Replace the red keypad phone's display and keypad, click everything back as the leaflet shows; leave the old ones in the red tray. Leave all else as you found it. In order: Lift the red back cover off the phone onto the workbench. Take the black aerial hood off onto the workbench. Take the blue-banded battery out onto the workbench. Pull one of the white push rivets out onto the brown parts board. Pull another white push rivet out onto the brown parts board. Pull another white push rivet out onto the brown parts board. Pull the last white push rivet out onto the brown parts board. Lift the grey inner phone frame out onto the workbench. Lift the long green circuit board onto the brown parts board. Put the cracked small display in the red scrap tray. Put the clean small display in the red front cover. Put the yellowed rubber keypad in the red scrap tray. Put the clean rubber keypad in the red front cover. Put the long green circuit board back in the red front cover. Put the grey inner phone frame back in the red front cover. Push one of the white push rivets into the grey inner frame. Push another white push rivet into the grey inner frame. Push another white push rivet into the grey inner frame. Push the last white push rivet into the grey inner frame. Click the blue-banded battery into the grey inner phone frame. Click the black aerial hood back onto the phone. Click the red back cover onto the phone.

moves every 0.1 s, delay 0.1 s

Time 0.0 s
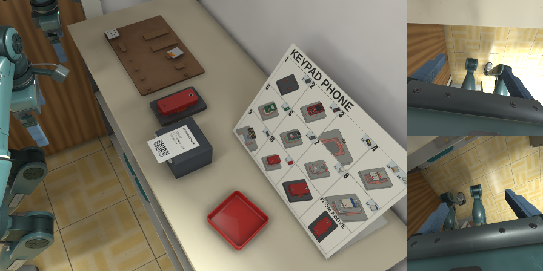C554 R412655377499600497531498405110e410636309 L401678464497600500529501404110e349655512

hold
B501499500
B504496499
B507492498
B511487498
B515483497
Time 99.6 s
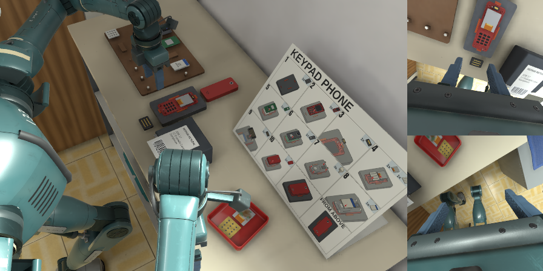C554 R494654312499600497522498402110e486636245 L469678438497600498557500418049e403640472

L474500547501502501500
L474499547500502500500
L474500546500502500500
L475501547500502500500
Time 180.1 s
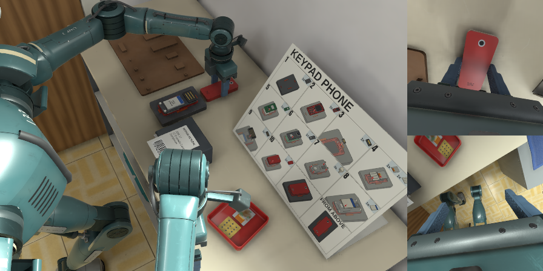C554 R494655312499600497522498402110e486636245 L519706451497600499547501412049e441648457

L500490500
L500491500
L500494500
L500497500
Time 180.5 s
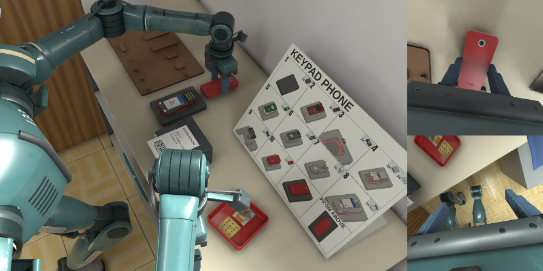C554 R494655312499600497522498402110e486636245 L519703451497600499547501412049e440647457

hold
hold
hold
L499493499
L496486497e497491503
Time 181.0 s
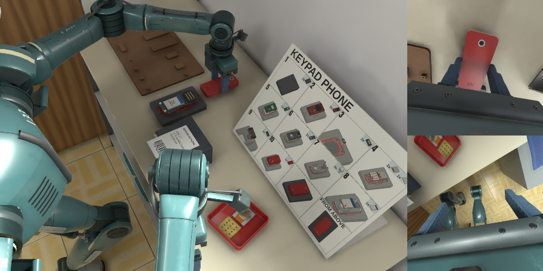C554 R494655312499600497522498402110e486636245 L519702451497600499547501412049e440646457

L489482493499500501500
L481483489499500502500
L471488484499500502500
L463494480499500502500
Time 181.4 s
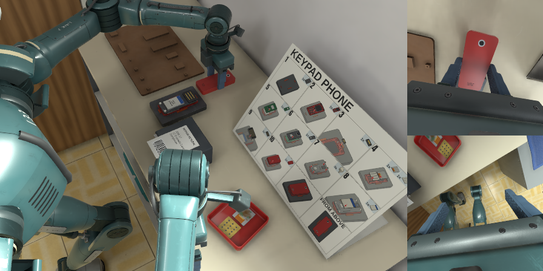C554 R494655312499600497522498402110e486636245 L511695446496600498547501412049e435643461

L458498478498500503500
L458499478498500503500
L463501480e478498510
L469504483499500502500
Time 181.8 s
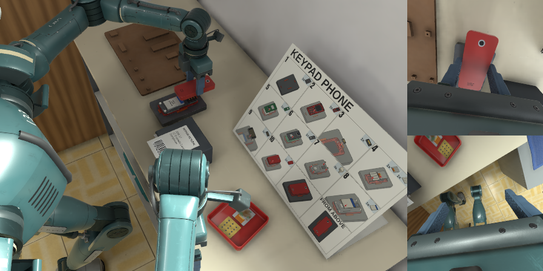C554 R494654312499600497522498402110e486636245 L494694437493600497547500412049e423643467

L479508489
L489510495
L496507498
hold
